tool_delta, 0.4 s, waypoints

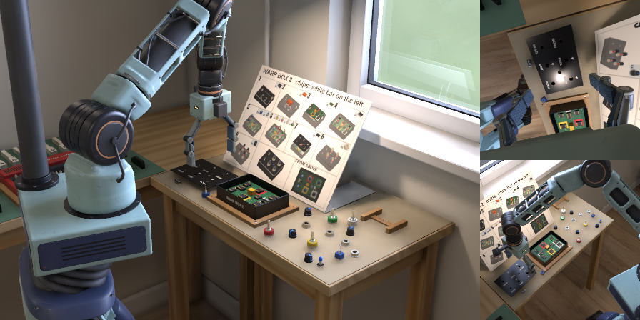R -79 768 1756, 0 100 0, 75 0 66, 128. Base. Camera 1650, 0 41 91, 100 0 0

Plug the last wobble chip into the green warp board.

R538502502500500499500 B500500500
